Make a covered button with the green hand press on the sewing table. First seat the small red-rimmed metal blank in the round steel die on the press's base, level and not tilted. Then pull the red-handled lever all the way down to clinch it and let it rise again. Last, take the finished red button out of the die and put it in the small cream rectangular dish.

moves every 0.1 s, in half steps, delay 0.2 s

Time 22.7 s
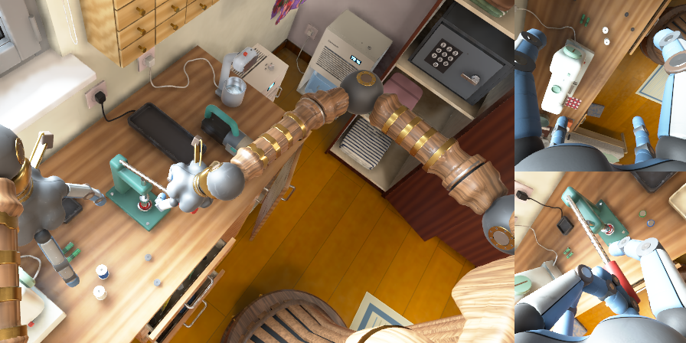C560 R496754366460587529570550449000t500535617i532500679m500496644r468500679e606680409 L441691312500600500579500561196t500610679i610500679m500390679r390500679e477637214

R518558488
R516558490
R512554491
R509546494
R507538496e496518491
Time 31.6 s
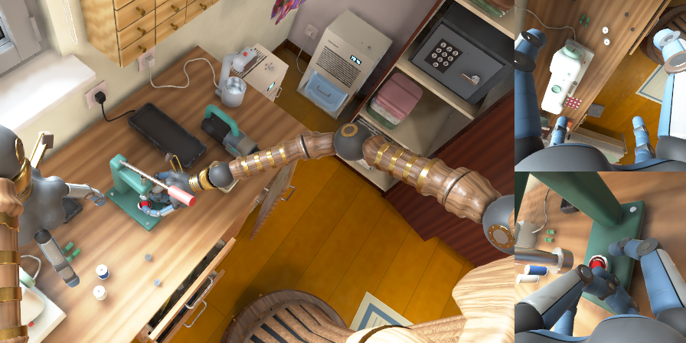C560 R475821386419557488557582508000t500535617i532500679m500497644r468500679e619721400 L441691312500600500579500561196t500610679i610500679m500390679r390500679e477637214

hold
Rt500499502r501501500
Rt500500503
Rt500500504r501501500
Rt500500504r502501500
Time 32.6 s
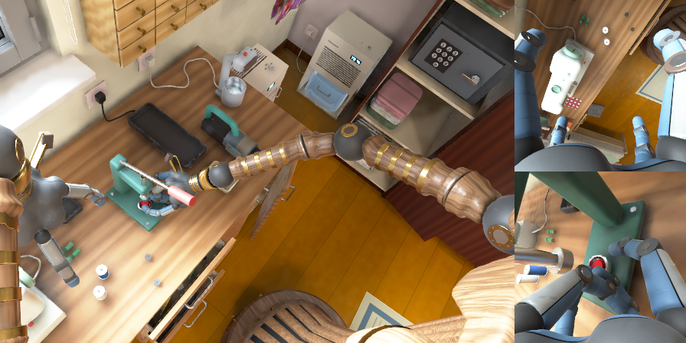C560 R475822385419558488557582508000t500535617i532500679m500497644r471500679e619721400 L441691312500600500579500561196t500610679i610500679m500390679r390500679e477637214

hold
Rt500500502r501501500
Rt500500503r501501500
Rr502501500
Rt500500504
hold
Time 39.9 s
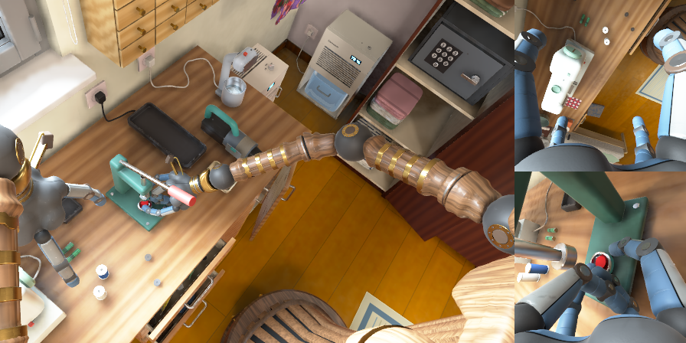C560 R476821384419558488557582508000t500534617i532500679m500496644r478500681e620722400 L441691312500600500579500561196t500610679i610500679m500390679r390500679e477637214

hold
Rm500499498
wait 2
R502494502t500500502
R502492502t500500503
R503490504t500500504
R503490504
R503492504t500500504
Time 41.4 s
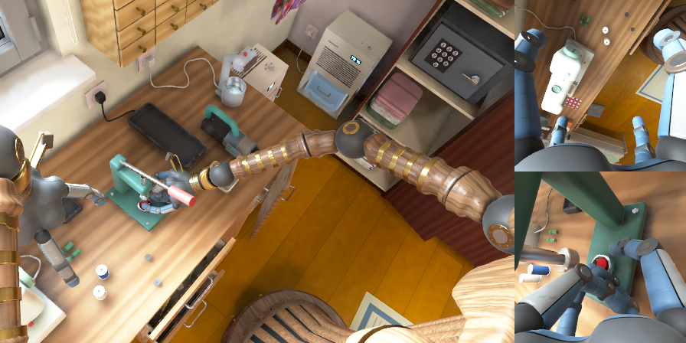C560 R476819385419558488557582508000t500534617i532500679m500497644r478501681e620720401 L441691312500600500579500561196t500610679i610500679m500390679r390500679e477637214

R502490508t500500503
R502490508t500500504
R501492506
R503492505t500499501
R504494507
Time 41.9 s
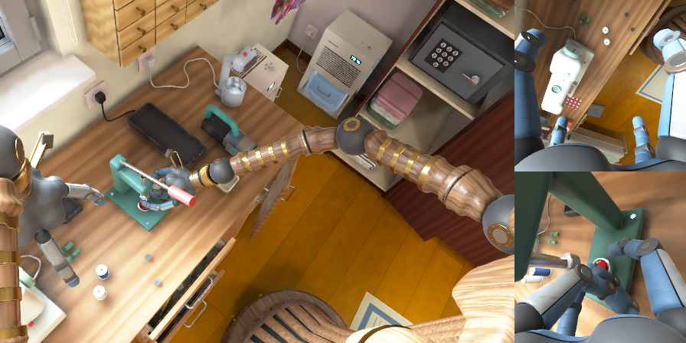C560 R475817387419557488557582508000t500534617i532500679m500497645r478501681e619718403 L441691312500600500579500561196t500610679i610500679m500390679r390500679e477637214

R503496505
hold
hold
R503502485t500500502
R504508472502500498500t500500503
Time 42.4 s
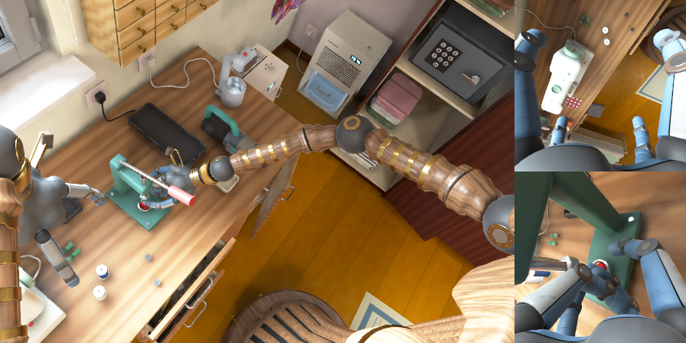C560 R475817388419558488557582508000t500534617i532500679m500497644r478501681e619717403 L441691312500600500579500561196t500610679i610500679m500390679r390500679e477637214

R506514472t500500504
R505516483t500500504
R505516493t500500504
R504510499t500499501
R504504499
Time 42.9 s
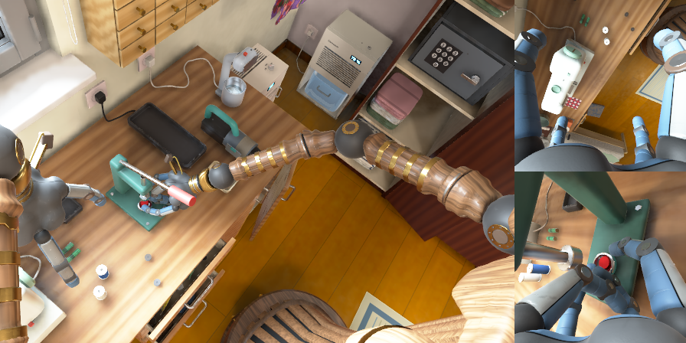C560 R476820383420559488558581509000t500534618i532500679m500497645r478501681e619720401 L441691311500600500579500561196t500610679i610500679m500390679r390500679e477637214

hold
Rt500499501m500499499
hold
Rt500500502r502500500
Rt500500503
Rt500500504r502499500
Rr503499499
Rt500499500r504500499
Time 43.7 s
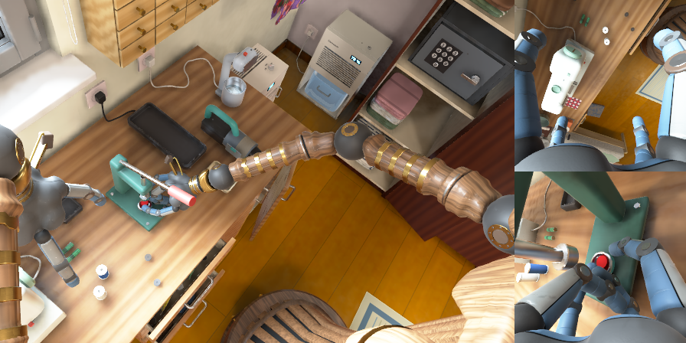C560 R476821383420559488558581509000t500534617i532500679m500497645r479500681e619721400 L441691312500600500579500561196t500610679i610500679m500390679r390500679e477637214

Rt500499501r504500498
Rt500499500r504500498
Rr505500498
Rt500500501m500500499r505501498
Rt500500502m500500499
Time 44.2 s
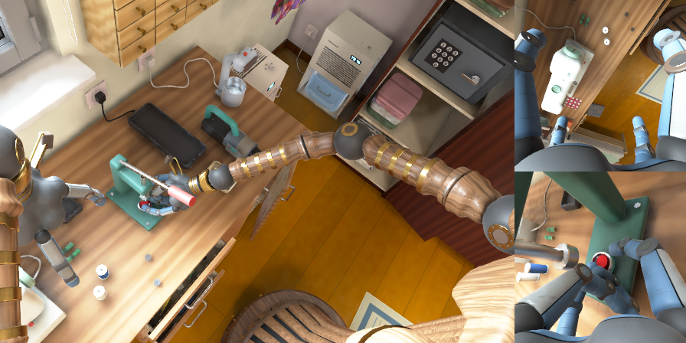C560 R476821383420559488558581509000t500534617i532500679m500497645r482500680e619721400 L441691312500600500579500561196t500610679i610500679m500390679r390500679e477637214

Rt500500503r505502498
Rt500500504
hold
Rt500500504
Rt500499501
R502496502
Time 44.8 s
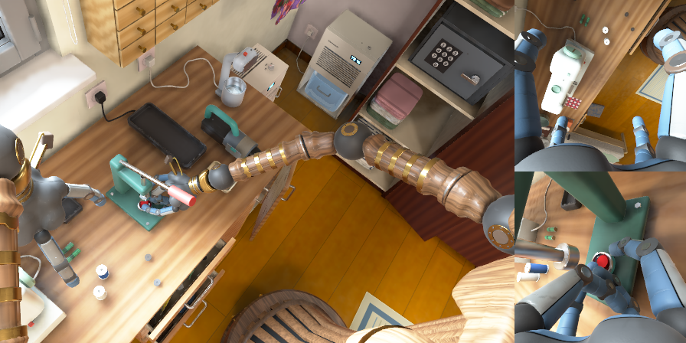C560 R476821383420559488558581509000t500535618i532500679m500498645r483500680e619721400 L441691311500600500579500561196t500610679i610500679m500390679r390500679e477637214

R503492504
R501490506t500499501
R501488506r505500498
R501488506t500500502
R502488508t500500503r504500498
R502490508t500500504
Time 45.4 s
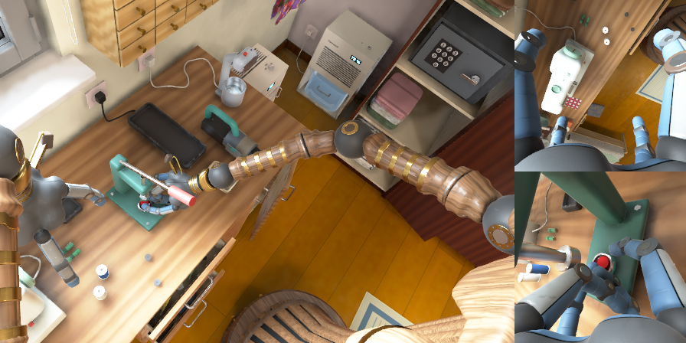C560 R476820384420559488558581509000t500534617i532500679m500497645r482501681e619720401 L441691312500600500579500561196t500610679i610500679m500390679r390500679e477637214

R502490508t500500503
R502492508t500499500
R502492510t500499501
R502492510t500499501
R502494510t500499501r503501499
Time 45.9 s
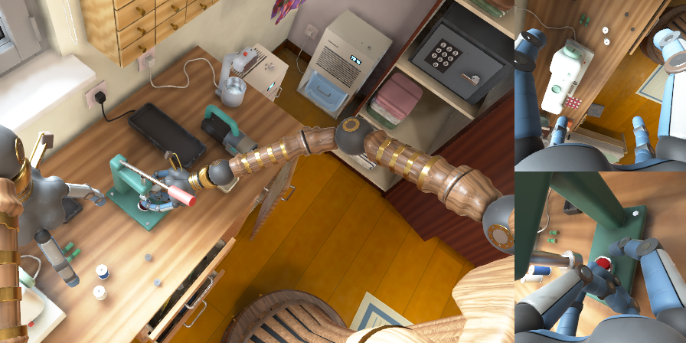C560 R475818386420559488558581509000t500534618i532500679m500498645r483500680e618718402 L441691312500600500579500561196t500610679i610500679m500390679r390500679e477637214

hold
R502498502t500500502
Rt500500503
hold
Rt500500504r502502499
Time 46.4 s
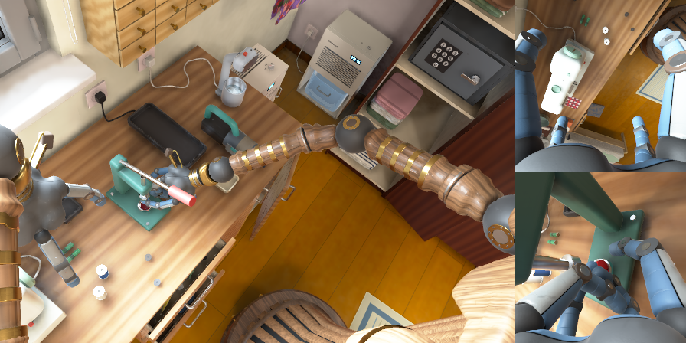C560 R475817387420558488558581509000t500533617i532500679m500497645r483498680e618716403 L441691312500600500579500561196t500610679i610500679m500390679r390500679e477637214

hold
R503500504t500499500
R501498506t500499501
R501496506t500499501r502502499
R502494502t500499501
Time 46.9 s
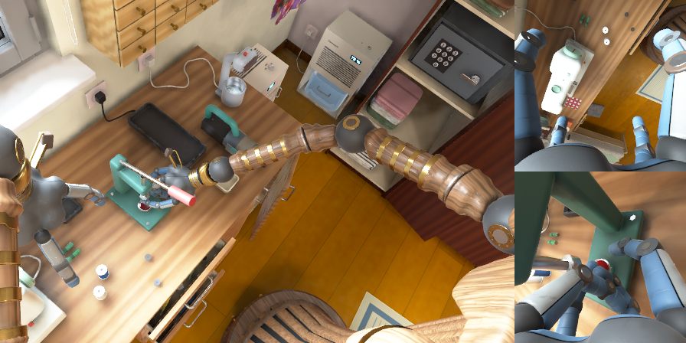C560 R475817387420558488558581509000t500534618i532500679m500498646r483498680e618716403 L441691312500600500579500561196t500610679i610500679m500390679r390500679e477637214

R504490497t500500501
R505486493t500500502
R505490485
R505494476t500500503
R504498481
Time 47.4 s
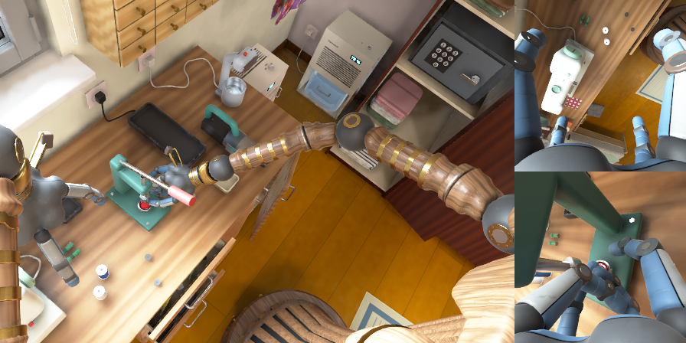C560 R475815388420559488558581509000t500534617i532500679m500498645r485500679e618715404 L441691312500600500579500561196t500610679i610500679m500390679r390500679e477637214

R503498493t500499500
Rt500499501
Rt500499501
R504500499t500500504
R507510492
R508520488t500500504
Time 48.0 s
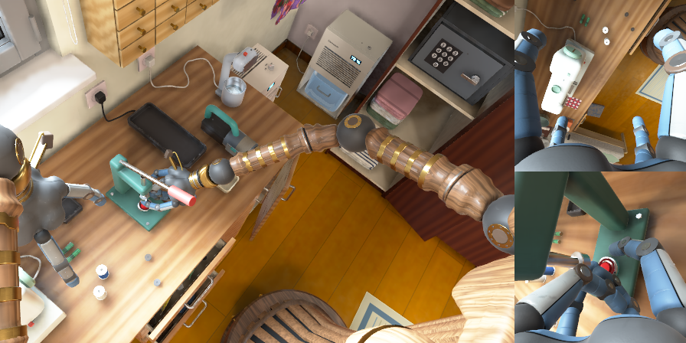C560 R475815385420559488558581509000t500534617i532500679m500498645r485500679e619716404 L441691312500600500579500561196t500610679i610500679m500390679r390500679e477637214

R506514491t500500504
hold
hold
hold
Rt500499503r492501501
